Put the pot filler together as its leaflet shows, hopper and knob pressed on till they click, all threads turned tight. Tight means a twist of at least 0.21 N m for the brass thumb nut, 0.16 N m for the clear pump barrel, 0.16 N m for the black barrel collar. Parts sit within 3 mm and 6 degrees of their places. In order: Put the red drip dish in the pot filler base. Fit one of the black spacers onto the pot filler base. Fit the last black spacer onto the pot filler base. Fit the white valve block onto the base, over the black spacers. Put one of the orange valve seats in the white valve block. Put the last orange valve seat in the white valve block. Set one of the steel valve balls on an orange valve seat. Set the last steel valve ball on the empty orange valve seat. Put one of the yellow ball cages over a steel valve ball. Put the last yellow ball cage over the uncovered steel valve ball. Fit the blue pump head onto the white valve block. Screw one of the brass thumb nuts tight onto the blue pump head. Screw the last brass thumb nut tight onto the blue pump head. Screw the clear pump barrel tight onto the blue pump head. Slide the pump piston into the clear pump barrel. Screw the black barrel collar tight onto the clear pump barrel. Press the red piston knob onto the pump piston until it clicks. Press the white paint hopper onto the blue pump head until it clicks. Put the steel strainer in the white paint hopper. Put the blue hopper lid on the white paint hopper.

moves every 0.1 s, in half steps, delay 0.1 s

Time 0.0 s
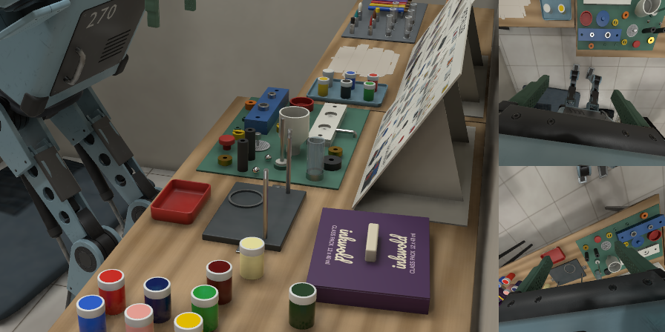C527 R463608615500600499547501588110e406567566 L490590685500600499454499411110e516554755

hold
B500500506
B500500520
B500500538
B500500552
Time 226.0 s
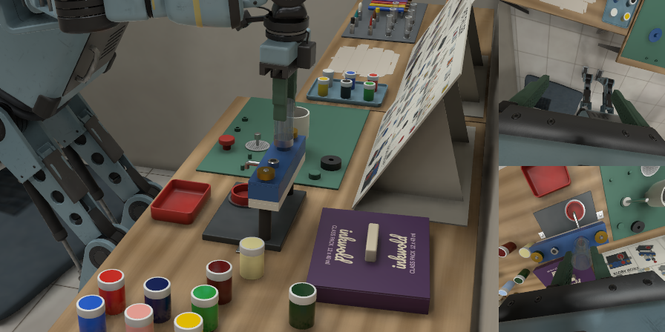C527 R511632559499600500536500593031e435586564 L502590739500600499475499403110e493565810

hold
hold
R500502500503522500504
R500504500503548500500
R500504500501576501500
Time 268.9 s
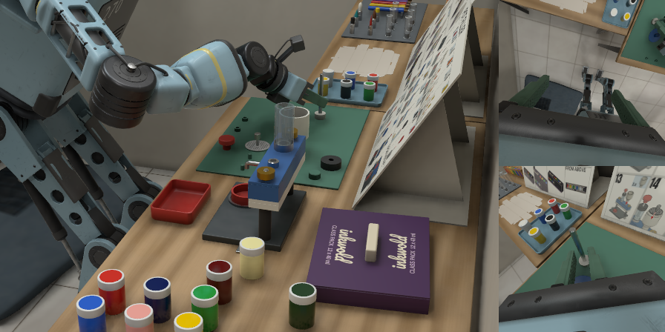C527 R536666656572555543552498415022e445629577 L502590739500600499475499403110e492564810

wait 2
R500496500494500509500
R500490500489500517500
R501486501485500527500
R500488500480500534500
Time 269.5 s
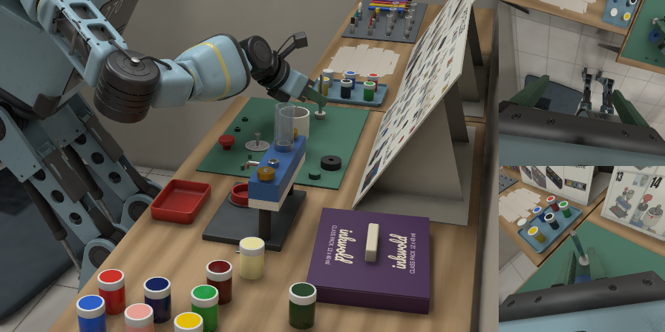C527 R536665656569560540552498415022e447625577 L502590739500600499475499403110e492564810

R500486500476500538500
R500488500475500540500
R500488500475500540500
R499488499473500541500
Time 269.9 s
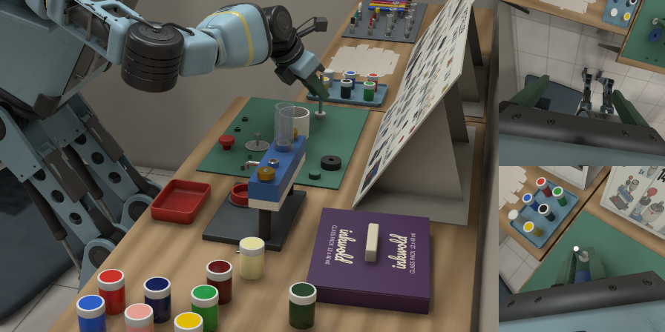C527 R536662656549582529553499415022e459614582 L502590739500600499475499403110e492564810

R499488499473500541500
R500486500475500540500
R500486500475500537500
R500484500476500535500
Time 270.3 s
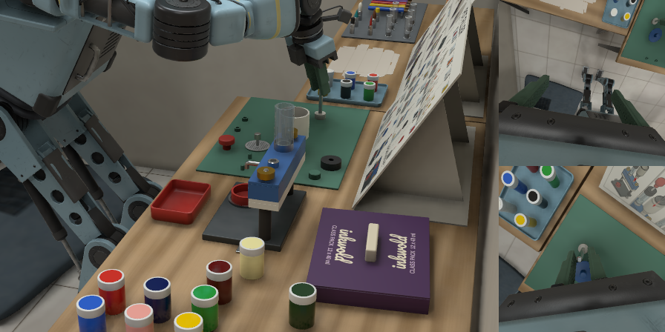C527 R535660656522597512553499415022e470605594 L502590739500600499475499403110e492564810

R499486499482500527500
R500488500487500518500
R500494497493500510500
R500498500
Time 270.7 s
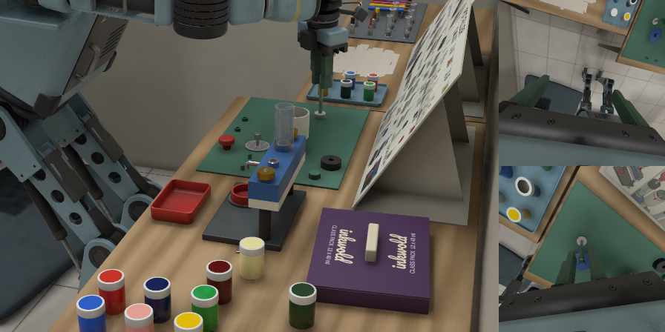C527 R535656656501600499553499415022e477600606 L502590739500600499475499403110e492564810

hold
hold
R500500500500500500478
hold
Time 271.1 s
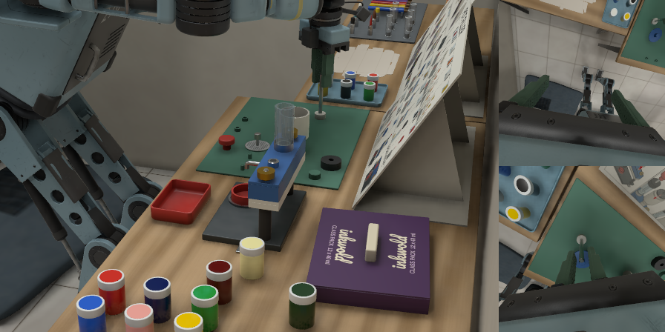C527 R535656656499600498553499415020e477600607 L502590739500600499475499403110e492564810

hold
hold
R500498500
R500486500
R499470496
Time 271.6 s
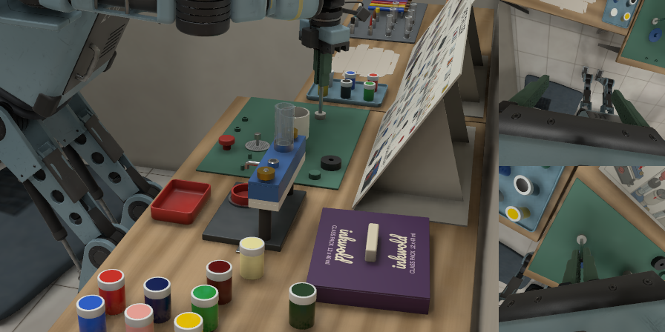C527 R535656656499600498553499415007e477600607 L502590739500600499475499403110e492564810

R496454479
R490444456
R484438434
R483438421
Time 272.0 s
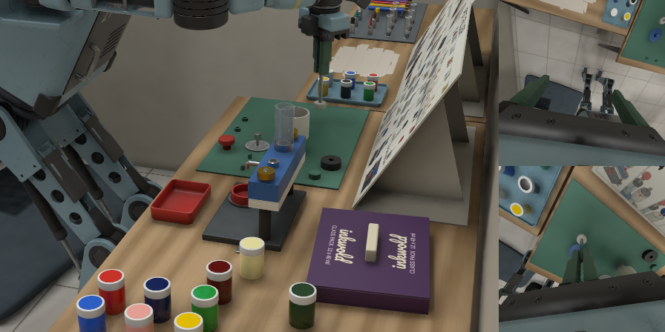C527 R534647652499600498553499415007e476595603 L502590739500600499475499403110e492564810

R480440415
R480442412
R479446411
R479446408
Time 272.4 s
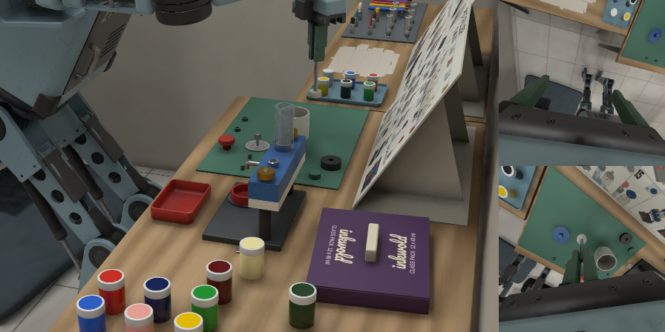C527 R530634634499600499553499415007e468590591 L502590739500600499475499403110e492564810

R479448408
R480450410
R480452410
R480452407e459474465
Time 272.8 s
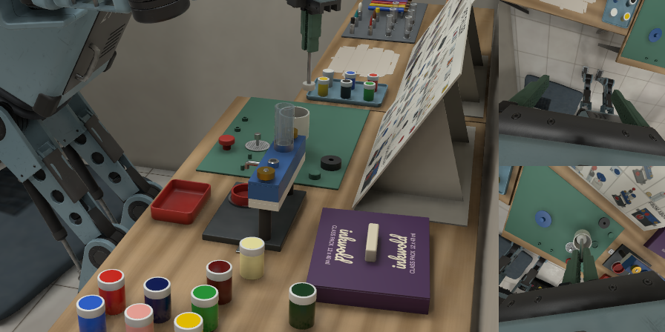C527 R525623614499600499553500415007e459585581 L502590739500600499475499403110e492564810

R478454405e452462469
R478456405e456464473
R478458405e460474477
R478460402e465474482
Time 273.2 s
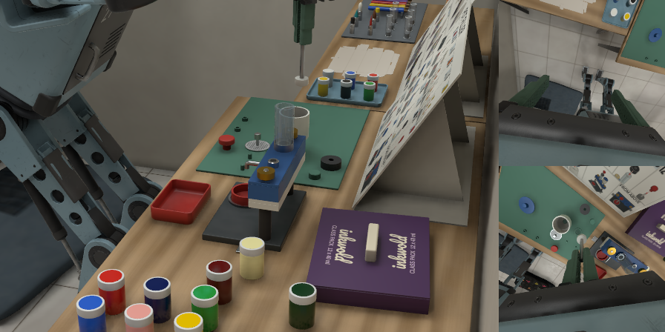C527 R520613594499600499553500415007e449579574 L502590739500600499475499403110e492564810

R478462402e465476485
R477468401
R478478402
R480490412
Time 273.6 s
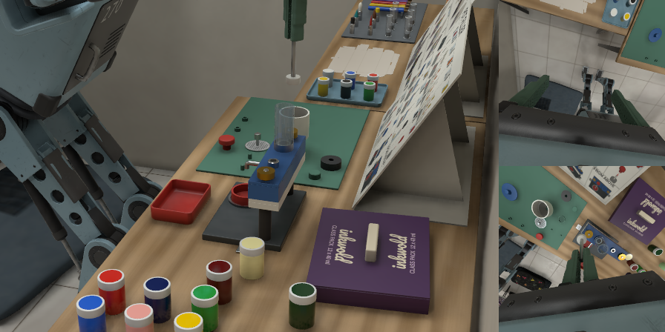C527 R514605574499600500553500415007e442574570 L502590739500600499475499403110e492564810

R487508436
R493520465
R497518486
R499506496499498499500
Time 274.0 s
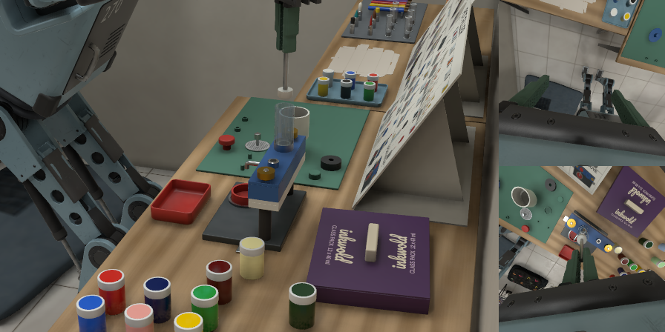C527 R511606560499600500553501415007e439576568 L502590739500600499475499403110e492564810

hold
R500498500500500500500
hold
hold
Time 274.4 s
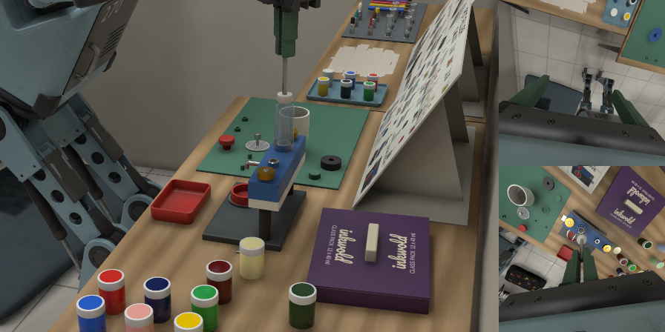C527 R511606559499600499554500416007e439576568 L502590739500600499475499403110e492564810

hold
R500504503
R500508503
R500512500
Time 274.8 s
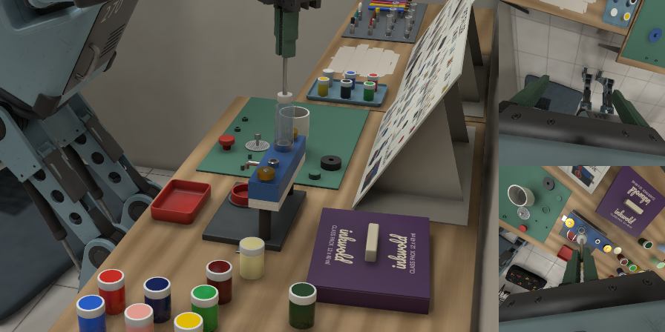C527 R511607559499600499554500416007e439576568 L502590739500600499475499403110e492564810

R500512500
R500510500
R500510500
hold
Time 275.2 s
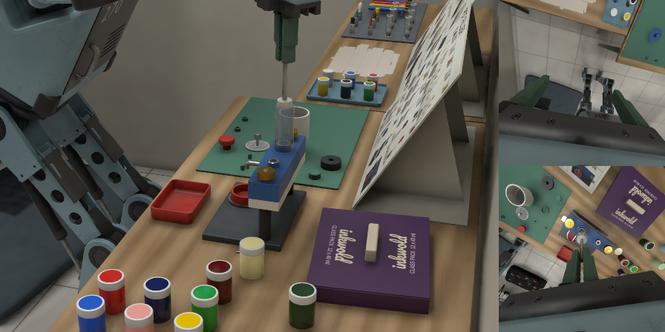C527 R511609559499600499554500416007e438577567 L502590739500600499475499403110e492564810

hold
hold
R500514500
R500528500
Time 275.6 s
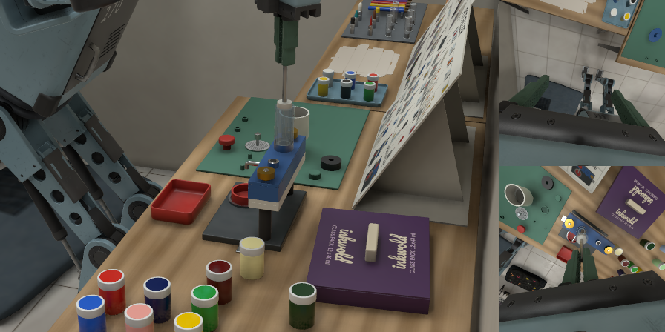C527 R511610559499600499554500416007e438578567 L502590739500600499475499403110e492564810

R500538500
R500538500
R500540500
R500538500
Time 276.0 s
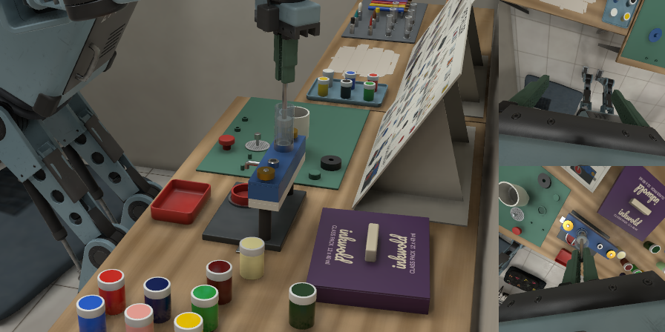C527 R511618559499600499554500416007e437581566 L502590739500600499475499403110e492564810

R500536500
R500530500
R500518500
hold
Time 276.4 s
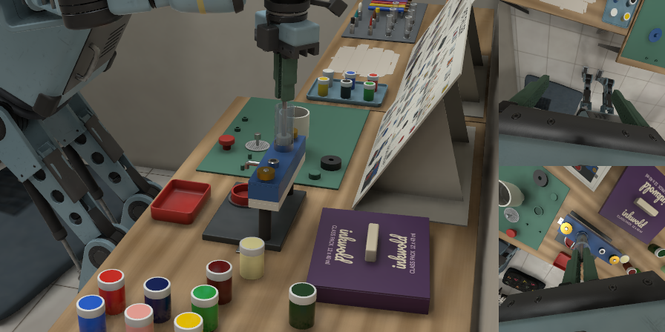C527 R511625559499600499554500416007e436584565 L502590739500600499475499403110e492564810

hold
R500502500500500500510
hold
hold
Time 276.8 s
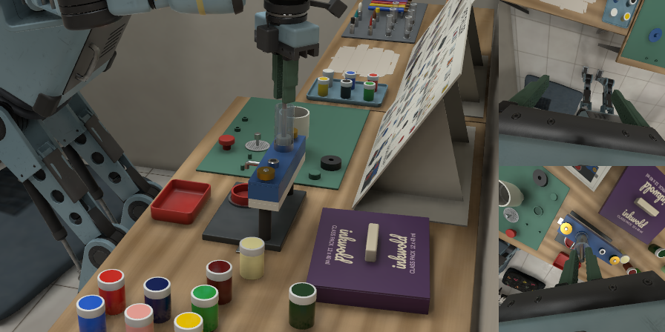C527 R511625559499600499554500416017e436584565 L502590739500600499475499403110e492564810

hold
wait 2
R500478500
R501458501
R506450508499494499500e510470510
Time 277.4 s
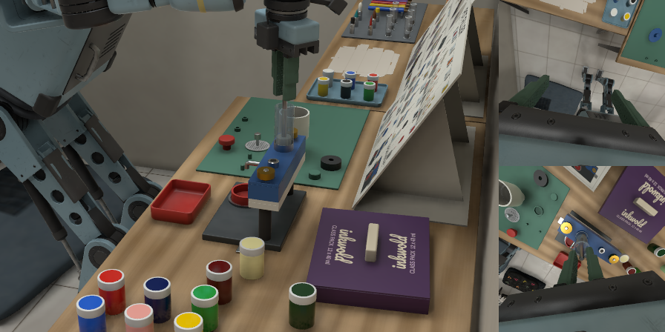C527 R511622559499600499554500416017e436584565 L502590739500600499475499403110e492564810

R511458520500484500500e516476513
R523486540500468500500e523490514
R536520558500454500538
R541548566500448500500
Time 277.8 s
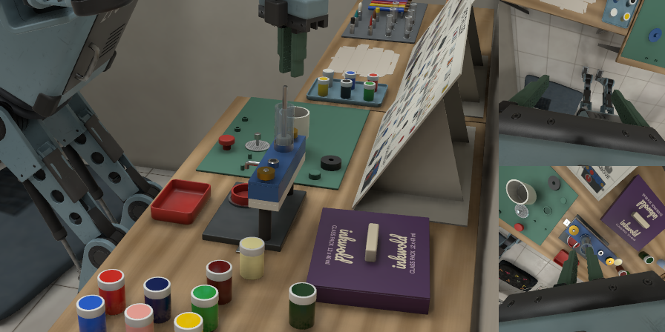C527 R515617565500600499567500426017e439580567 L502590739500600499475499403110e492564810

R541560569500446500500
R538570569501446501500
R538574566501448501500
R537576562500452500500
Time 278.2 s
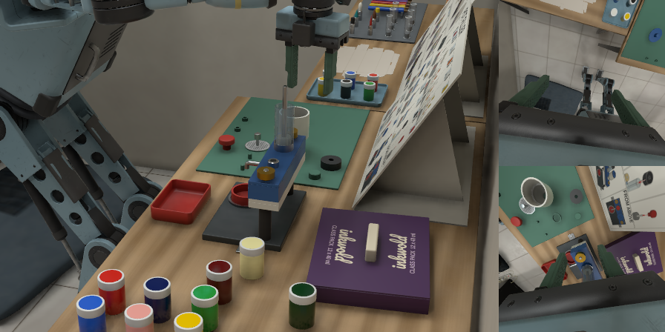C527 R524630580499600499591501458055e447584571 L502590739500600499475499403110e492564810

R536580558500454500500
R533584555500456500500
R531586551501460499500
R527586547501464499500
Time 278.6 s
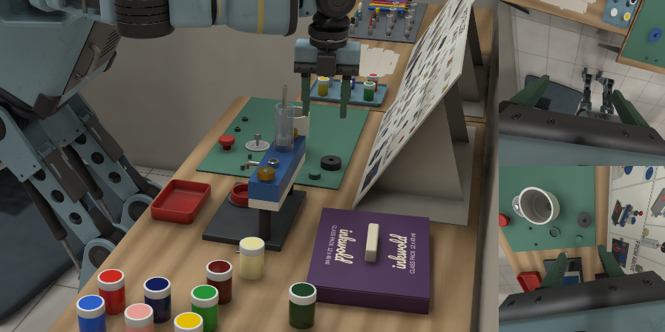C527 R531648592499600499600501491055e456592577 L502590739500600499475499403110e492564810

R521584538500470500500
R516568524500482500500
R507548510500492500500
R501524501
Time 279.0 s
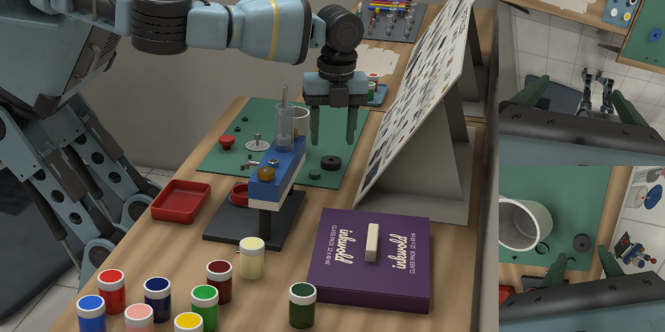C527 R536664599499600499600501509055e462600583 L502590739500600499475499403110e492564810

R500508500
hold
hold
R499518501
R499534501e499508501
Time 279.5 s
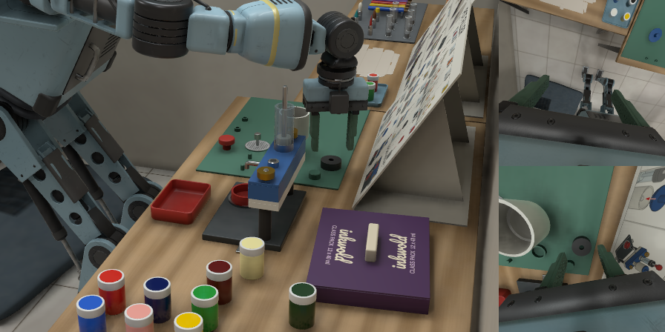C527 R536666599499600499599501510055e462602583 L502590739500600499475499403110e492564810

R500542500
R503534500
R499522501
hold
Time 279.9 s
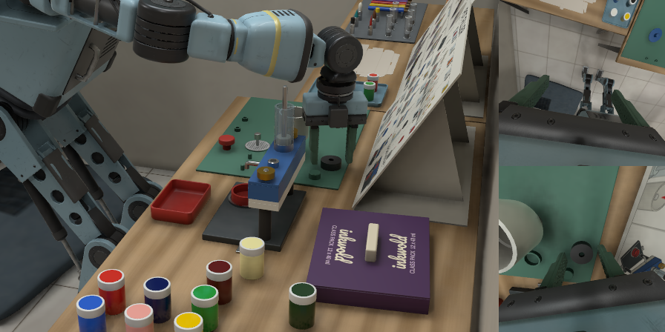C527 R536674599499600499599502510055e463605584 L502590739500600499475499403110e492564810

hold
hold
R501500499500500500476
hold
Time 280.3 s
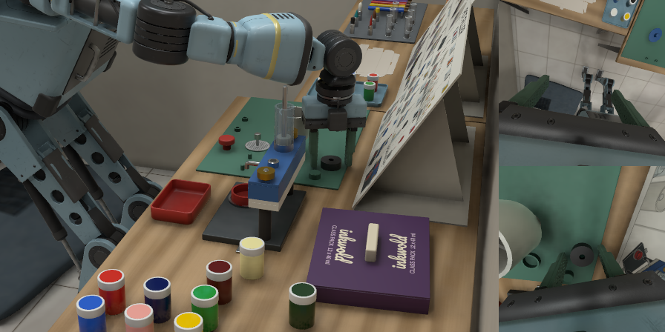C527 R536674599499600499599501510055e462605584 L502590739500600499475499403110e492564810

hold
hold
R499498501
R500484500
R500464500500498500490
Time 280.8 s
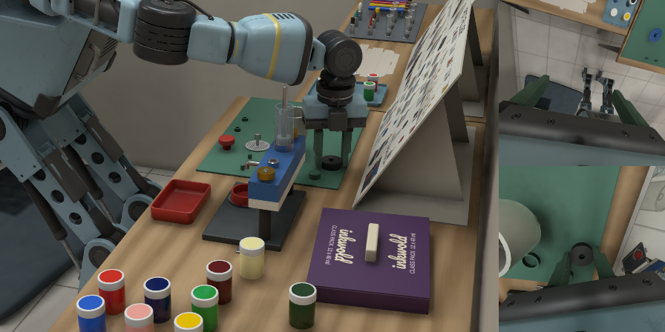C527 R536674599499600499599501510038e462605584 L502590739500600499475499403110e492564810

R497436497500496500500
R494416492500494500500
R489404480500486500500
R483400469500476500500
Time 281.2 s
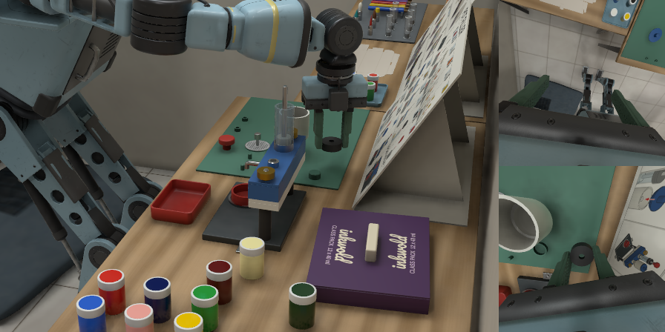C527 R535662598499600499599501513038e461599582 L502590739500600499475499403110e492564810

R476402459500468500500
R472406452500464500500
R469412446501460501500
R466414441501454501500
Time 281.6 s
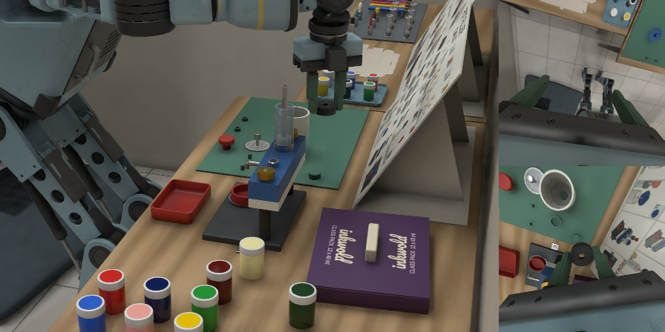C527 R530641590500600499594500534038e455590576 L502590739500600499475499403110e492564810

R463418438500452500500
R462422434499450501500
R460428429499444501500
R459436428500442500500e462474482
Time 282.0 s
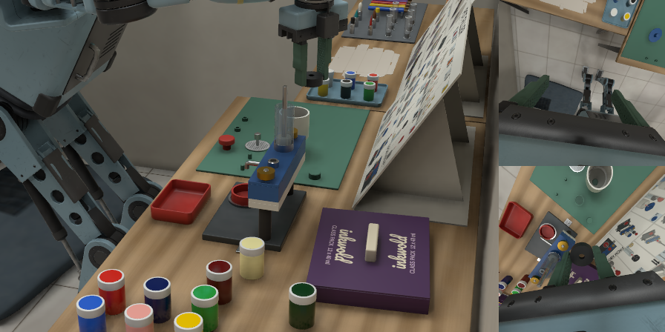C527 R522623577499600500576501565038e447583571 L502590739500600499475499403110e492564810

R459456428500444500500e462480482
R462478436499450501500
R473506456499466501500
R487522476499482499500
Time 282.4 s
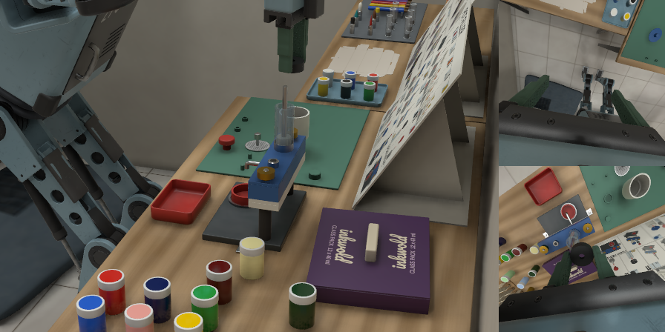C527 R513613562499600500545500590038e440580568 L502590739500600499475499403110e492564810

R497520492500492500500
hold
hold
R500500500
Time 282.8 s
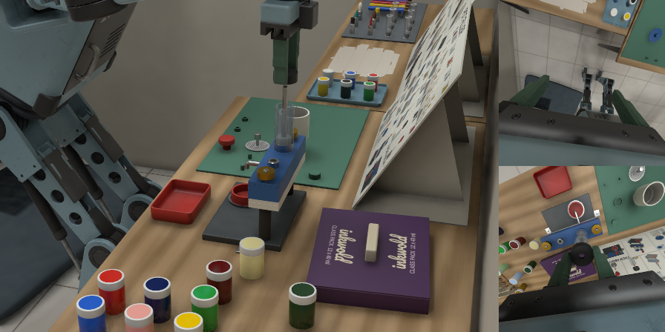C527 R511616559499600500537500593038e438581566 L502590739500600499475499403110e492564810

hold
R500504500
R500510500
R500512500
R500510500
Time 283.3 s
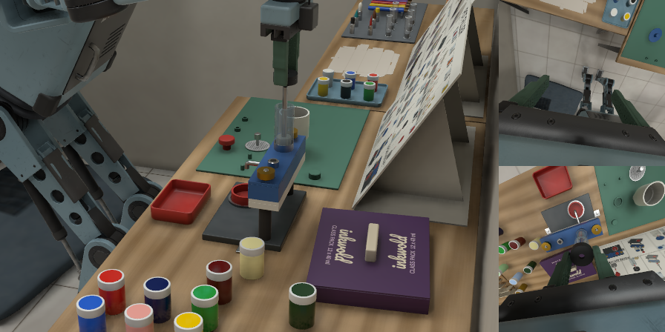C527 R511617559499600500537500593038e438582566 L502590739500600499475499403110e492564810

R500510500
R500512500
R500512500
R500512500
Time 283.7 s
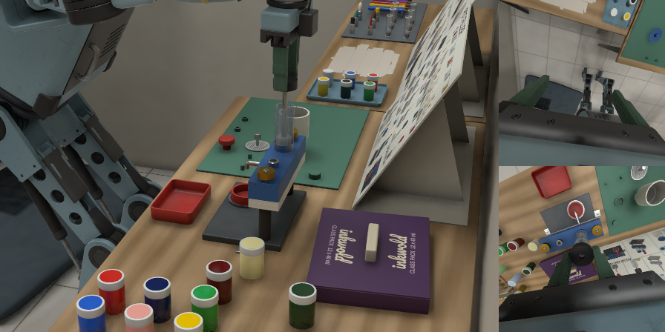C527 R511620559499600500537500593038e437583566 L502590739500600499475499403110e492564810

R500512500
R500510500
R500510500
R500510500
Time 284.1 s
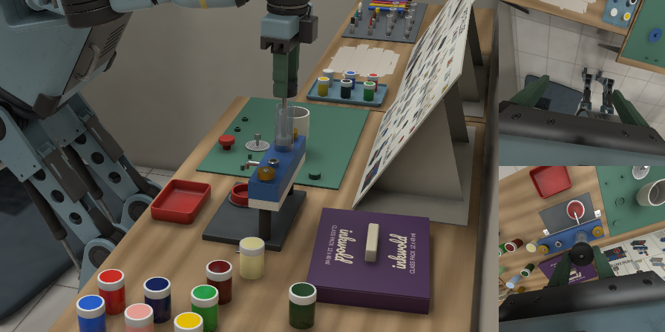C527 R511622559499600500537500593038e437584565 L502590739500600499475499403110e492564810

R500512500
R500512500
R500512500
R500510500
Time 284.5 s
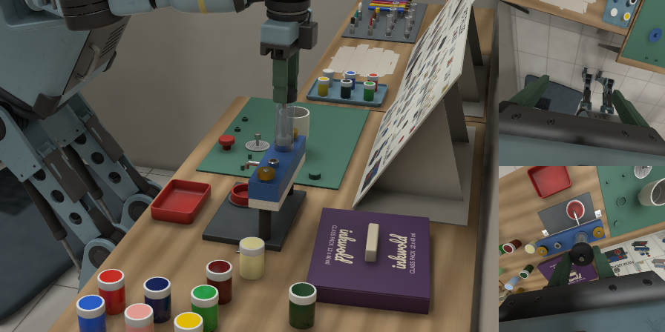C527 R511624559499600500537500593038e437585565 L502590739500600499475499403110e492564810

R500510500
R500510500
R500512500
R500510500
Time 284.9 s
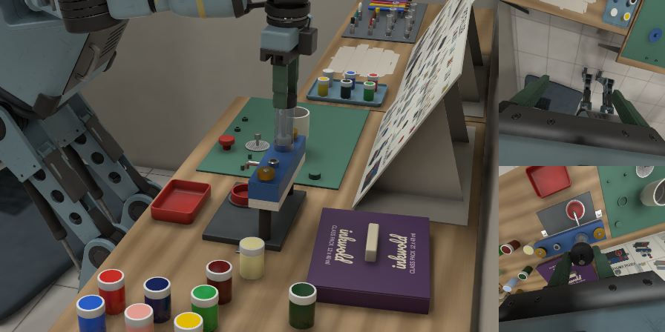C527 R511627559499600500537500593038e436586565 L502590739500600499475499403110e492564810

R500506500
R500500500
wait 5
R500500500500522500504
R500500500500548500500
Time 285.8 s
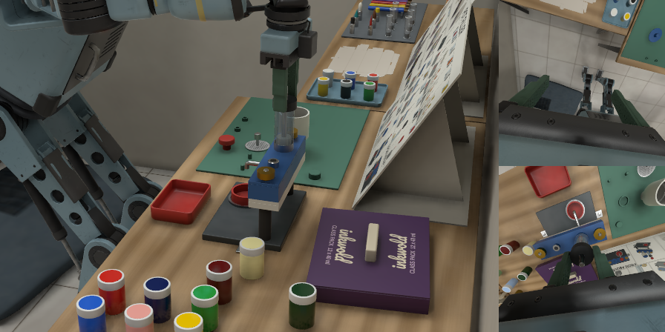C527 R511628559499600500537500593038e436586564 L502590739500600499475499403110e492564810

R500500500500576500500
R500500500500596500500
R500500500500604500500
R500500500500606500500
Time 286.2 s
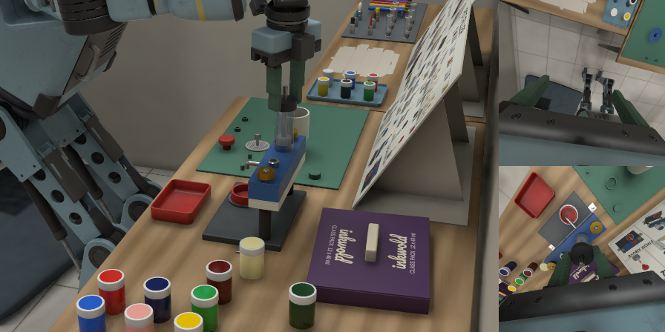C527 R511628559499600500578501563038e436587564 L502590739500600499475499403110e492564810

R501500501500608500500e497494500
R501500501500608500500
R501500501500608500500
R501500501500608500500
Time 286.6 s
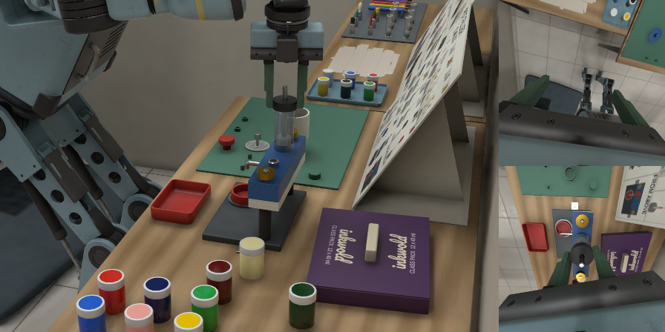C527 R511628559499600500599501489038e436586565 L502590739500600499475499403110e492564810

R501500501500608500500
R501500501500608500500
R501500501499608499500e499496499
R501500501499608499500
